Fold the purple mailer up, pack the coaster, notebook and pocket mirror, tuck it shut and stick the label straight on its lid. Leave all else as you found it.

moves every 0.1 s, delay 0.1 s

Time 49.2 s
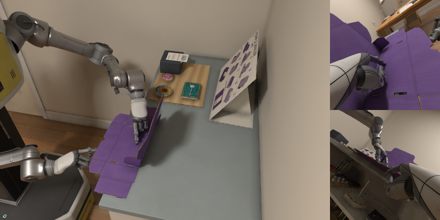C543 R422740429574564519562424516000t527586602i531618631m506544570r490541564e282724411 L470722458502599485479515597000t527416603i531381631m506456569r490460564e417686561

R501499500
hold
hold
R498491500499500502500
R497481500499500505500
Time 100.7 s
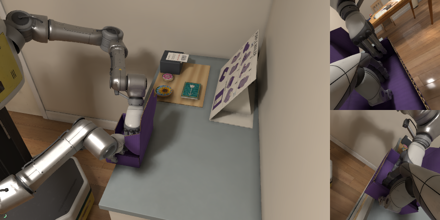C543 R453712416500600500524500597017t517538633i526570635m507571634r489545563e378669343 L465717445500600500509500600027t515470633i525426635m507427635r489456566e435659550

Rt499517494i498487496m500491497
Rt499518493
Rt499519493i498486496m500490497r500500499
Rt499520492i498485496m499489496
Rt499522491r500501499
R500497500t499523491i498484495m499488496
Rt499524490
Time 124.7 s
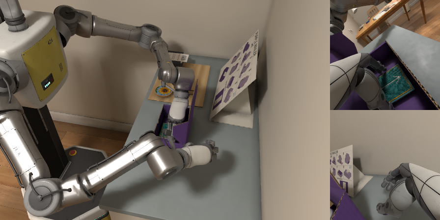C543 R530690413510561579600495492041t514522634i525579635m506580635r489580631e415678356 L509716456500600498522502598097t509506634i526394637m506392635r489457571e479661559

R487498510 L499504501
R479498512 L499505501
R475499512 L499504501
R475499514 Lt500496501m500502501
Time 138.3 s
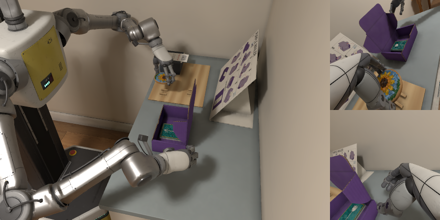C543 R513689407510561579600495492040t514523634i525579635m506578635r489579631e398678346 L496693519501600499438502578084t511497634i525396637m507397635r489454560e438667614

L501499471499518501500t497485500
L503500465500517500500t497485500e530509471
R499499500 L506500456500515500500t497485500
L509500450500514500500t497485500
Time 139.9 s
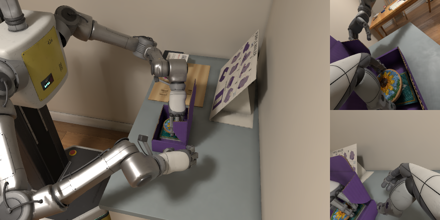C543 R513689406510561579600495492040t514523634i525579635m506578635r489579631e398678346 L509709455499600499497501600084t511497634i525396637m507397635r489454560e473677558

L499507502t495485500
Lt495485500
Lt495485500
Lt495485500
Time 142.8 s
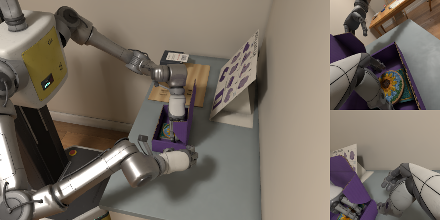C543 R513689406510561579600495492040t514523634i525579635m506578635r489579631e398679346 L508712455500600498496502600104t509509633i526388635m507389635r489456571e464692550

L496457518
L495466532t500498500i500501500m500501500
L495478544500498500500t501494500i500504500m500505500
L496486550500495501500t501492500i500507500m500508500
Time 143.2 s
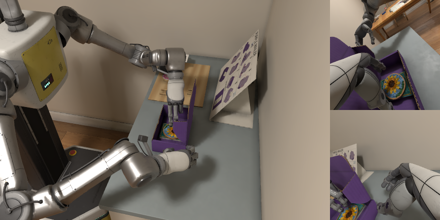C543 R513689406510561579600495492040t514523634i525579635m506578635r489579631e398679346 L507697464501600498496502600101t509507634i526390635m507390635r489456571e467686555

L496493552500491501500t502490500i500509500m500510500
L497497550500487501500t501495500i500505500m500505500e480506537
L497500549500483501500t501495500i500505500m500505500e477509534
L497501548501481501500t500495500i500502500m500502500
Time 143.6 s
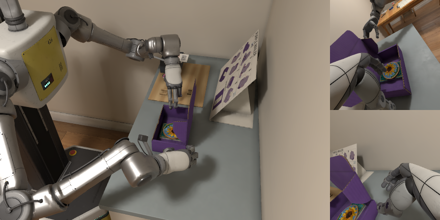C543 R513689407510561579600495492040t514523634i525579635m506578635r489579631e398678346 L506694484501600497482503598082t511497634i526399635m507399635r489456571e462687571

L497502548501481500500t500490501i500504501m500504500r500500498
L498502547501481500500t500500501i500502500m500502500r500501500
L498502547500480500500t500503500
L498501547500480501500r500500501
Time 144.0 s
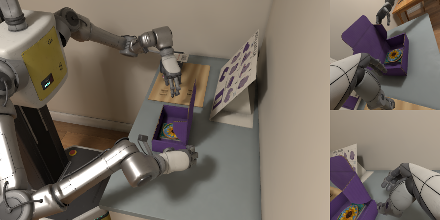C543 R513689407510561579600495492040t514523634i525579635m506578635r489579631e398679346 L505695503501600498456502590073t511492635i525403636m507403635r489457571e451690585

L497501546500481500500e472504524
L497501546501481500500e472504521
L497502546501481500500e472503520
L498502546501481500500e473502520
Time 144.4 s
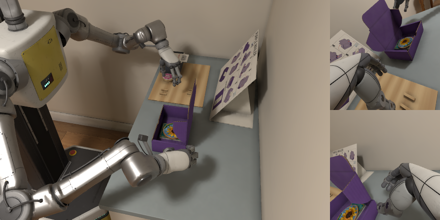C543 R513689407510561579600495492040t514523634i525579635m506578635r489579631e398678346 L504695522502600498433503574076t511495634i525403635m507403635r489456571e438691596

L498502547501481500500e473502518
L497501546501481500500
L497501544500482500500
L498501540500483500500
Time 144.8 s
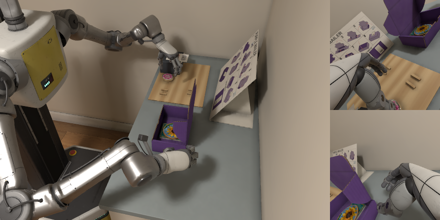C543 R513689407510561579600495492040t514523634i525579635m506578635r489579631e398678346 L503696541502600498416503553076t511495634i525403635m507403635r489456571e426692604

L499501530501487500500
L499500519501492501500
L499500509501496500500
hold
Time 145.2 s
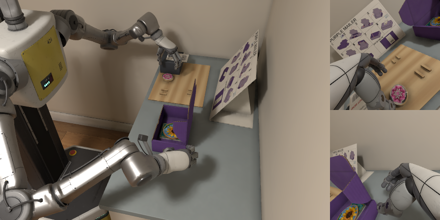C543 R513689407510561579600495492040t514523634i525579635m506578635r489579631e398678346 L503697552502600499408502539076t511495634i525403635m507403635r489456571e419692608

hold
hold
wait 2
L499499499
hold
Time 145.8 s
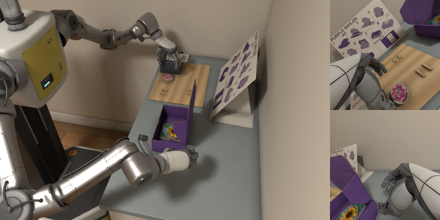C543 R513689407510561579600495492040t514523634i525579635m506578635r489579631e398678346 L503697552502600499408502539076t511495634i525403635m507403635r489456571e419692608

hold
hold
L499513499
L498527498
L498537499
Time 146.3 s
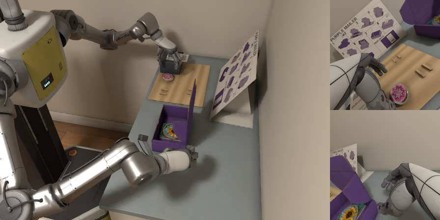C543 R513689407510561579600495492040t514523634i525579635m506578635r489579631e398678346 L503698552502600499408503539076t511495634i525403635m507403635r489456571e418693608

L498537500500500500500
L499530500
L499520500
L499509499
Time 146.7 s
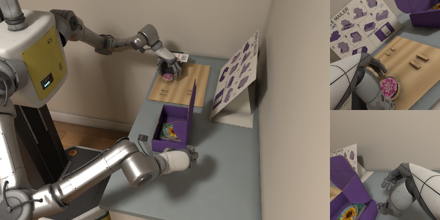C543 R513689407510561579600495492040t514523634i525579635m506578635r489579631e398678346 L503713552502600499408502539076t511495634i525403635m507403635r489456571e411699605

L499503500
hold
Lt500499500i500502500m500502500
Lt501495500i500505500m500505500
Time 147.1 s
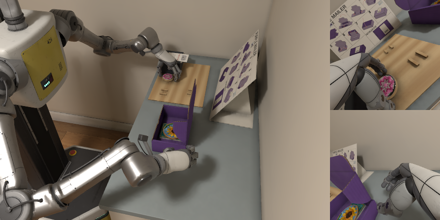C543 R513689407510561579600495492040t514523634i525579635m506578635r489579631e398678346 L503716552502600499408502539076t511495634i525403635m507403635r489456571e410700605

Li500505500
Lt501496500i500505500m500505500
Lt501496500i500505500m500505500
Lt501496500i500505500m500505500
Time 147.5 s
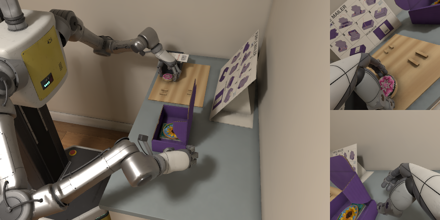C543 R513689407510561579600495492040t514523634i525579635m506578635r489579631e398678346 L503716552502600499408502539065t512490634i525409635m507409635r489456571e410700605

Lt501496500i500505500m500505500
Lt501496500i500505500m500505500
Lt501496500i500505500m500505500
Lt500499500i501500500m500501500
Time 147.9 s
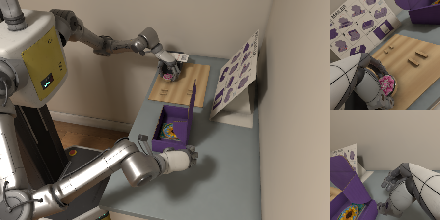C543 R513689407510561579600495492040t514523634i525579635m506578635r489579631e398678346 L503716552502600499408502539056t512487634i525415635m507414636r489456571e410700605

Lt500493500i500502500m500503499r500500499
Lt501486498i499505499m500505498r500500497
Lt501481498i499508499m500508498
Lt501483498i499508499r500500497
Lt501482498i499510499m499510498r500500497
Lt501482498r500500497
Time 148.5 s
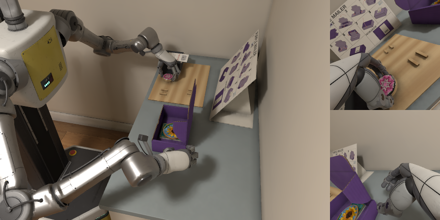C543 R513689407510561579600495492040t514523634i525579635m506578635r489579631e398678346 L503716552502600499408502539053t513485634i526416635m507415635r489456568e410700605

Lt501482498r500499497
Lt501482497m500509498r500499497
Lt501481497r500499497
Lt501481497r500499497
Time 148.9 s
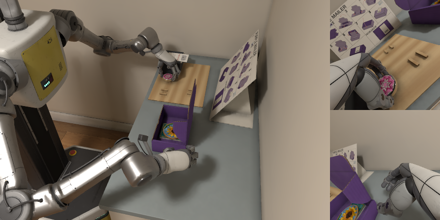C543 R513689407510561579600495492040t514523634i525579635m506578635r489579631e398678346 L503716552502600499408502539053t513485634i526416635m506416635r489456564e410700605

Lt501482498
Lt501482498r500499498
Lt501482498r500499499
L499498500t501481497
